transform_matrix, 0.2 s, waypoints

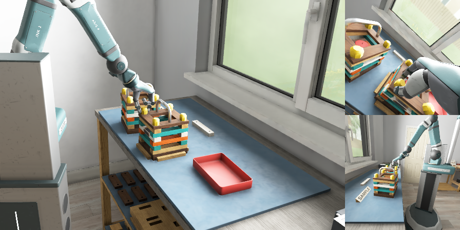R 280 -379 174, 5 1 -100, 41 -91 1, 9, tips 16 29 125, 16 63 125, 7 43 72. Base. Camera -1079 -396 714, 92 -7 -38, -6 -100 3
matrix: 0.912 0.406 0.053 0.280 0.406 -0.914 0.007 -0.379 0.051 0.015 -0.999 0.174; gripper: 0.009; thumb: 0.016 0.029 0.125; index: 0.016 0.063 0.125; middle: 0.007 0.043 0.072
base: 0.000 0.000 0.000

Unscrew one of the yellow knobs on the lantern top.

matrix: 0.653 0.741 -0.155 0.281 0.717 -0.671 -0.191 -0.378 -0.245 0.013 -0.969 0.175; gripper: 0.000; thumb: 0.017 0.040 0.122; index: 0.017 0.053 0.122; middle: 0.007 0.043 0.073
